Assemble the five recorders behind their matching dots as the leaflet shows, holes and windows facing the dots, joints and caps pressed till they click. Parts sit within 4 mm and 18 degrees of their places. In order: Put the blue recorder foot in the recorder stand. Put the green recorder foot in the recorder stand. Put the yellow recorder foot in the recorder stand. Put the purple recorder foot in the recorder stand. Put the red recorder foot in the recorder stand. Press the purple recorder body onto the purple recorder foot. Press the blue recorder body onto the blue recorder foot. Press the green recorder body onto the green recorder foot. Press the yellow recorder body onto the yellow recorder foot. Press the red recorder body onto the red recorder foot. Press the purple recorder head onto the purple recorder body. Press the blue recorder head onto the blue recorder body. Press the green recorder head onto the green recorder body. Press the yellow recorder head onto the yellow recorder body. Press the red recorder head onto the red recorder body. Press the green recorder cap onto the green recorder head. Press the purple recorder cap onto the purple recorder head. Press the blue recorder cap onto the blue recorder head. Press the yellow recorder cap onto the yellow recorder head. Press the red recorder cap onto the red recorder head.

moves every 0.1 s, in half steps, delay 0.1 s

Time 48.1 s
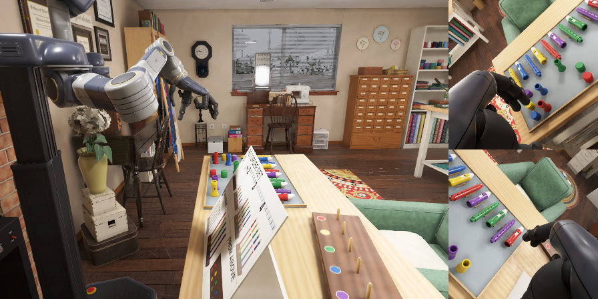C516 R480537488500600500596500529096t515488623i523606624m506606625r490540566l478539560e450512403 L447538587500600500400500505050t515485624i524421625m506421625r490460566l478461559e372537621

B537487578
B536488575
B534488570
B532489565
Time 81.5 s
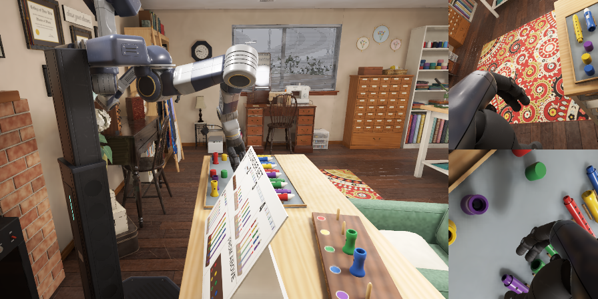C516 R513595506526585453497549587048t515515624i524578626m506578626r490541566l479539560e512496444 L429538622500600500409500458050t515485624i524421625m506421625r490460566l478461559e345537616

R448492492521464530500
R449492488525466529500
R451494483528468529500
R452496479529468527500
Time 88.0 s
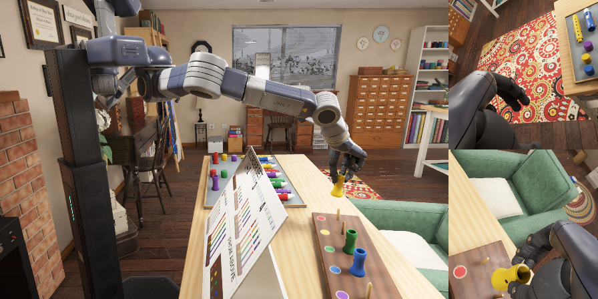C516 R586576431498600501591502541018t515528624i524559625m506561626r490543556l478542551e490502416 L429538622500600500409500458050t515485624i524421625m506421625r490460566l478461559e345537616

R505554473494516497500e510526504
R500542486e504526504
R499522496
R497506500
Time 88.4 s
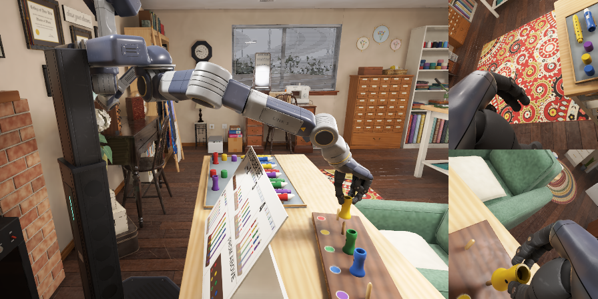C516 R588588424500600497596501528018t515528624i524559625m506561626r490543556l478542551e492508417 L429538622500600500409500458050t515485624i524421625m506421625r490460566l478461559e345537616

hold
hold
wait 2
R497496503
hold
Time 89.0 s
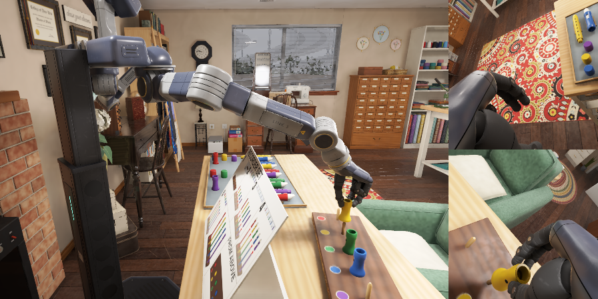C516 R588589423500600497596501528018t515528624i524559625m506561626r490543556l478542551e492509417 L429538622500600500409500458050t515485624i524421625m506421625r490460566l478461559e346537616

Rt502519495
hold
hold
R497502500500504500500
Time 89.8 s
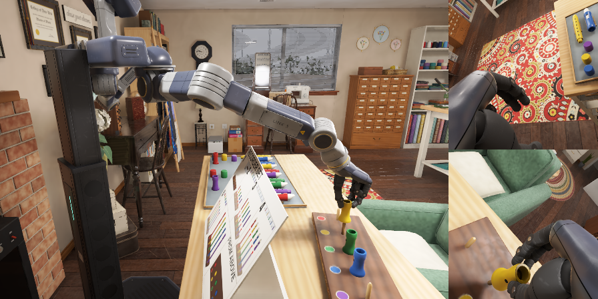C516 R588590424500600496597502526018t516528625i524560625m506561626r490543556l478542551e492508417 L429538622500600500409500458050t515485624i524421625m506421625r490460566l478461559e346537616

R499522499
R497526500
R497528500
R497526500
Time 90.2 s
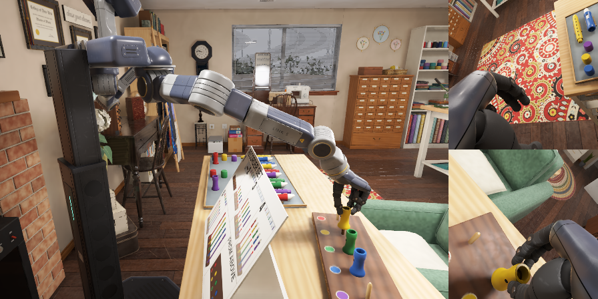C516 R588596424500600496597502526018t516528625i524560625m506561626r490543556l478542551e493513418 L429538622500600500409500458050t515485624i524421625m506421625r490460566l478461559e346537616

R497522500
R497514500
R497508500
R497504500
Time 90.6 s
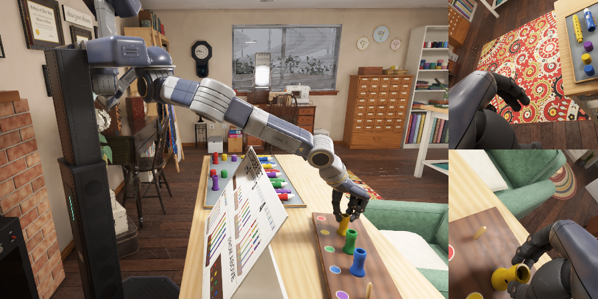C516 R588601424499600496597502526017t516528625i524560625m506561626r490543556l478542551e494517419 L429538622500600500409500458050t515485624i524421625m506421625r490460566l478461559e346537616

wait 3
R497500500t500510498i499496499m500495498
R497498500t500501500i500500501m500499500
Rt500499500i500502500m500502500
R497498500t500498500i500503500m500503500
R497496500t500497499i500504499m500504499
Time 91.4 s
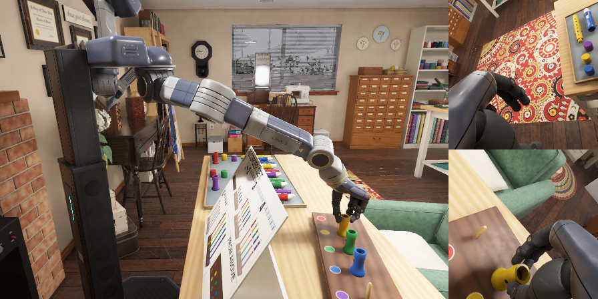C516 R588601424500600496597501526020t515526625i525561626m507563626r490543556l478542551e494517419 L429538622500600500409500458050t515485624i524421625m506421625r490460566l478461559e346537616

R497492500t500493500i500509500m500509500r500499502l500499501e504492502
R497484500t500488500i500515500m500514500r500496503l500499503e503486500
R497472500t500492500r500499505l500499503e500480497
R499456499i499507500r500499503l501499506e499470496
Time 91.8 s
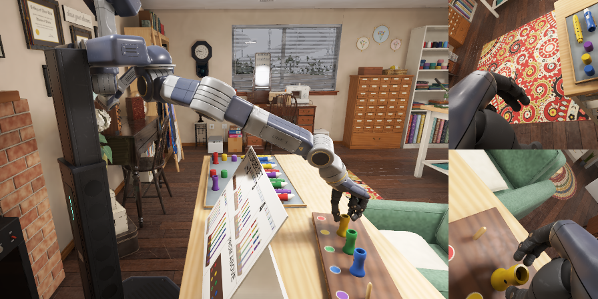C516 R588600424500600496597502526038t515519625i525571625m507573626r490541558l478541552e494515419 L429538622500600500409500458050t515485624i524421625m506421625r490460566l478461559e345537616

R499446499r499501505e494464494
R497452500l501499504e496470496
R497466500r500501503e499478499
R497482500r500500502
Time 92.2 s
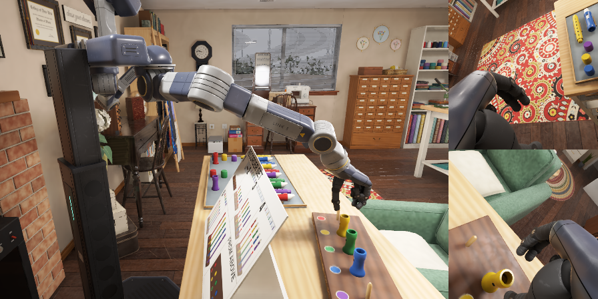C516 R588590424500600496597501526048t515515624i524578625m507579626r490541563l479540558e492509417 L429538622500600500409500458050t515485624i524421625m506421625r490460566l478461559e345537616

Rt500501500
Rr500499501
Rr500499501
hold
B496496500
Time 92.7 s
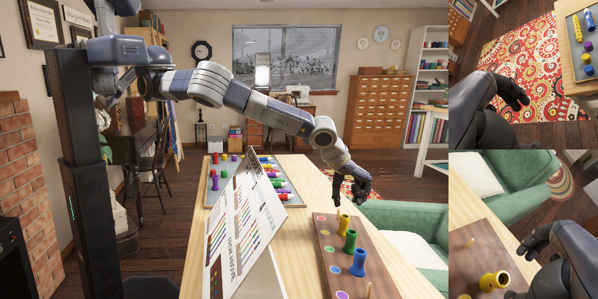C516 R588588424500600496597502526048t515515625i524578625m507579626r490540566l479539559e492507417 L429538622500600500409500458050t515485624i524421625m506421625r490460566l478461559e345537616

B489489500
B482481501
B475475501
B468468501
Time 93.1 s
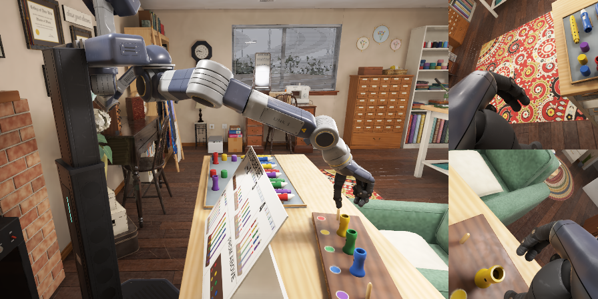C516 R588588419500600495597502526048t515515625i524578625m507579626r490540566l479539559e492507411 L429539617500600500409500458050t515485624i524421625m506421625r490460566l478461559e345537610

B463463501
B459459501
B456456502
B454454502
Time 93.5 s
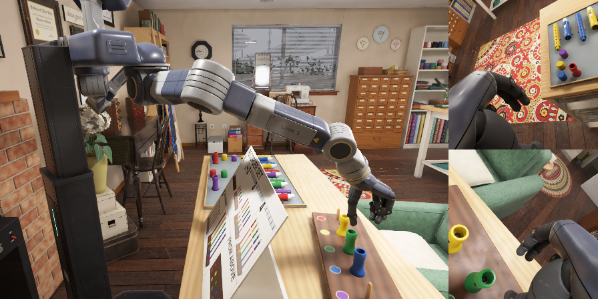C516 R588588396500600496596501526048t515515625i524578625m507579626r490540566l479539559e492507389 L429538593500600500409500458050t515485624i524421625m506421625r490460566l478461559e345537587

B454453501
B454454501
B456456502
B460459502
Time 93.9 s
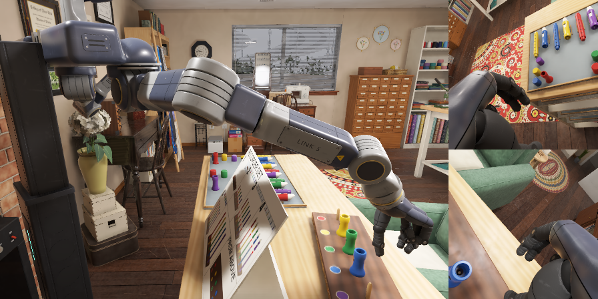C516 R589588368500600496596501527048t515515625i524578625m507579626r490540566l479539559e493507361 L428538564500600500410500457050t515485624i524421625m506421625r490460566l478461559e345537558

B464464501
B469470501
B476476501
B483482500
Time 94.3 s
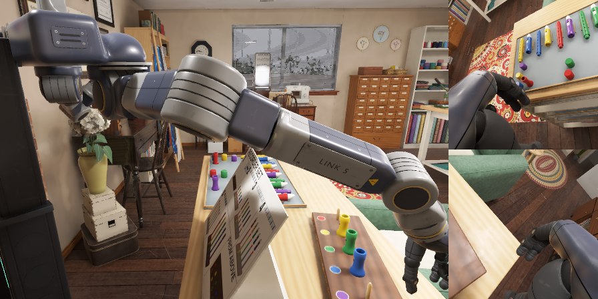C516 R590589346500600496596501527048t515515625i524578625m507579626r490540566l479539559e494507338 L428538541500600501410500457050t515485624i524421625m506421625r490460566l478461559e344537535

B490490500
hold
hold
R495494527500498503500 B500500500
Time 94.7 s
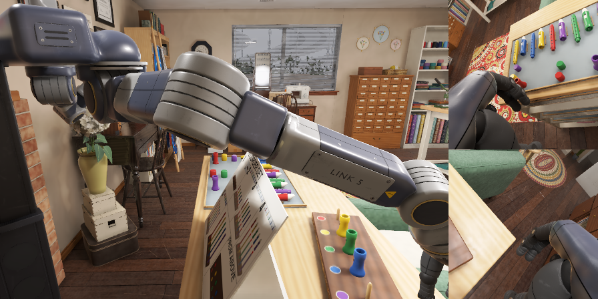C516 R590589339500600496596501527048t515515625i524578625m507579626r490540566l479539559e494507331 L428538534500600501410500457050t515485624i524421625m506421625r490460566l478461559e344537527

R492494549500498508500
R487496570498496516500
R483498589497494523500
R478498607495494527500
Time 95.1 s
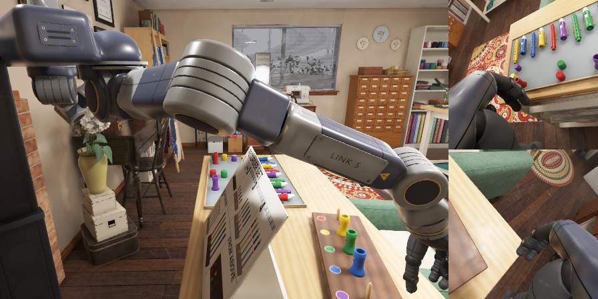C516 R588588349493600495595508529048t515515625i524578625m507579626r490540566l479539559e497503334 L428538535500600500410500457050t515485624i524421625m506421625r490460566l478461559e344537528

R472500618494496528500
R468500620491496528500e543492556
R464500615490498527500
R459504614488500525500e540500564
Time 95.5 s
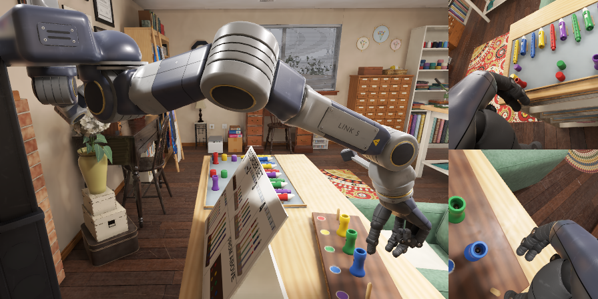C516 R583588374473596490590529532048t515515625i524578625m507579626r490540566l479539559e507498346 L428539535500600500410500457050t515485624i524421625m506421625r490460566l478461559e344537527

R459504614485500522500
R455506615485500520500
R454506614483500517500e531508578
R450504612483500514500
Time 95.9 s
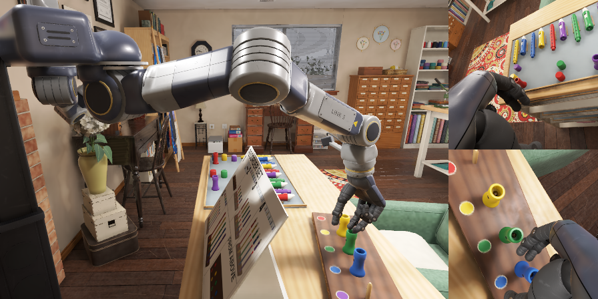C516 R573589399457588481584547528048t515515625i524578625m507579626r490540566l479539559e515497361 L428538534500600500410500457050t515485624i524421625m506421625r490460566l478461559e344537527

R447504612486502511500
R445504611487502507500e518502591
R443504608486500503500e514510589
R440504608486500500500e507516585
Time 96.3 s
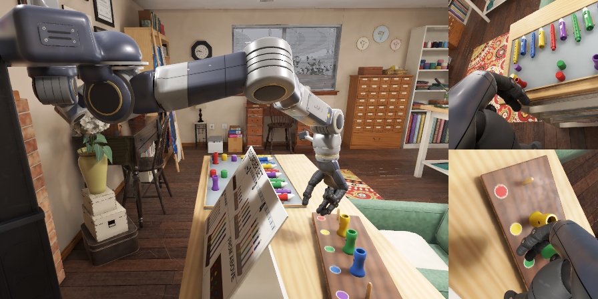C516 R562590424449581471580557521048t515515625i524578625m507579626r490540566l479539559e520499379 L428538535500600500410500457050t515485624i524421625m506421625r490460566l478461559e344537527

R437504608489502497500
R434504605493502493500
R433502600493502490500e488500586
R431502599496502487500e483496589
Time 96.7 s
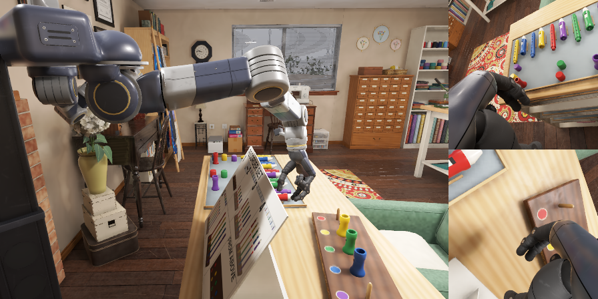C516 R549591448451580464581556515048t515515625i524578625m507579626r490540566l479539559e521501397 L428539535500600500410500457050t515485624i524421625m506421625r490460566l478461559e344537527

R429500599500500483500e478496584
R424500597503500480500e474496577
R423500593508502479500
R422498592512504478500e472508566
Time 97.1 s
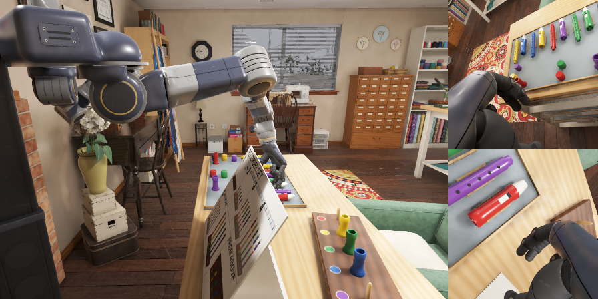C516 R534592470461584463588546513048t515515625i524578625m507579626r490540566l479539559e517499415 L428538535500600500410500457050t515485624i524421625m506421625r490460566l478461559e344537527

R419498589513504476500
R418498585517504475500
R415500582522502474500
R412500579525502474500e449498565
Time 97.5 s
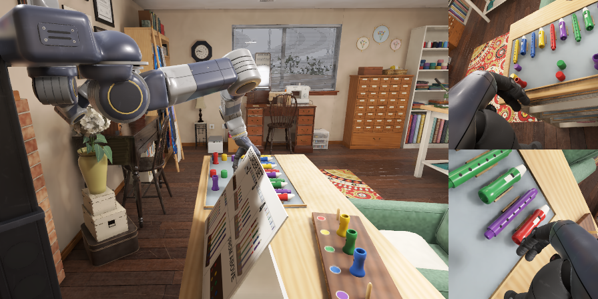C516 R517592491477593473595528515048t515515625i524578625m507579626r490540566l479539559e509500430 L428539535500600500410500457050t515485624i524421625m506421625r490460566l478461559e344537527

R411502572527504474500e448506561
R421504562529504478500e457522550
R430508548526502484500e462530542
R451514533516502490500e465522533
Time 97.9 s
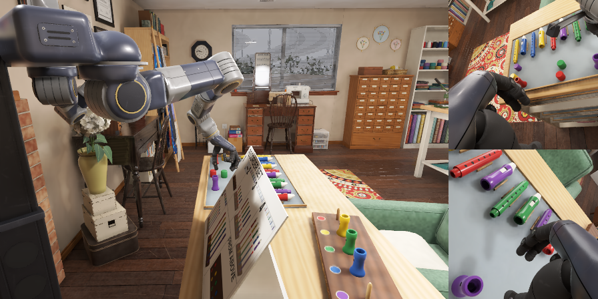C516 R499593508495600492599506516048t515515625i524578625m507579626r490540566l479539559e499502443 L427539535500600500410500457050t515485624i524421625m506421625r490460566l478461559e344537527

R470520518507502496500
R487512507
R497504500
R500500497
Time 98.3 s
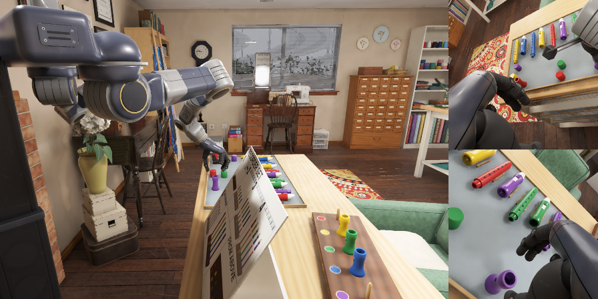C516 R492596514500600500599500515048t515515625i524578625m507579626r490540566l479539559e493506448 L428539535500600500410500457050t515485624i524421625m506421625r490460566l478461559e344537528

hold
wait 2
R502498496
R503498494
hold
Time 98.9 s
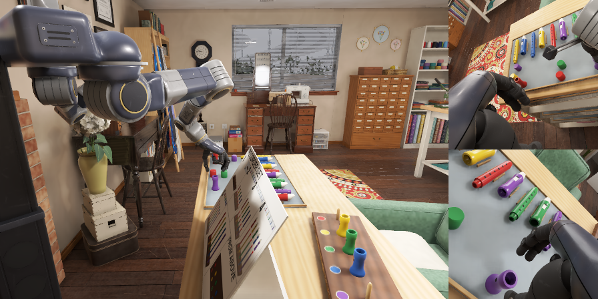C516 R492596514500600500599500515048t515515625i524578625m507579626r490540566l479539559e493506448 L428539535500600500410500457050t515485624i524421625m506421625r490460566l478461559e344537528

hold
hold
R500514494t500505500i500495500m500494500
R500528492
R499534493t500505500i500495500m500494500
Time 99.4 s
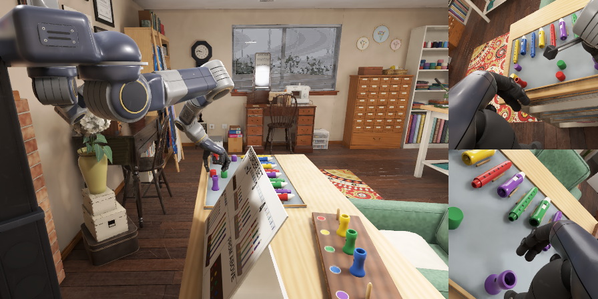C516 R492598514500600500599500515045t515516625i524577625m507577626r490540566l479539559e494506448 L428539535500600500410500457050t515485624i524421625m506421625r490460566l478461559e344537528

R499532496t500504500i500495500m500494500
R499524496t500504500i500495500m500494500e501532499
R499516496t500504500i500495500m500494500e504530496
R502506496t500505500i500495500m500494500
